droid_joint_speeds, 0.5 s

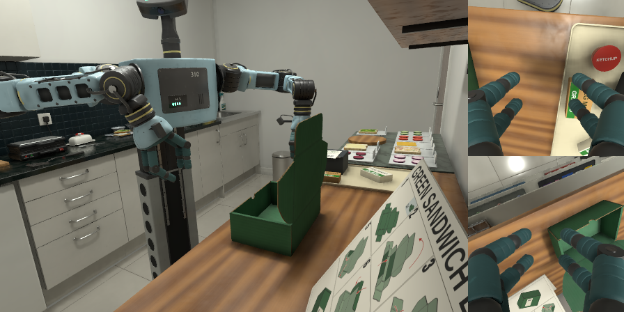R joints 49 85 -49 130 98 -71 -46, 390 -232 1052, 14 39 -91, 0 92 39, 32, tips 19 -24 131, 19 24 131, -19 24 131, -19 -24 131. L joints 66 77 -75 124 84 -81 -24, 391 276 984, 2 -9 -100, -34 94 -9, 59, tips 18 38 131, 19 -38 131, -19 -38 131, -19 37 131. Torso joints 770. Base. Camera 969 -563 1247, -72 65 -25, 68 73 -6

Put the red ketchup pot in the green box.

[0.00, 0.00, 0.00, -0.01, 0.00, 0.00, 0.00, 0.71, 0.000, 0.000, 0.000, 0.000, 0.000, 0.000, 0.000, 0.000, 0.000, 0.000, 0.000, 0.000, -0.24, 0.45, -0.13, 0.04, -0.16, 0.31, -0.02, 0.47, 0.000, 0.000, 0.000, 0.000, 0.000, 0.000, 0.000, 0.000, 0.000, 0.000, 0.000, 0.000, 0.000, 0.000, 0.000, 0.000]
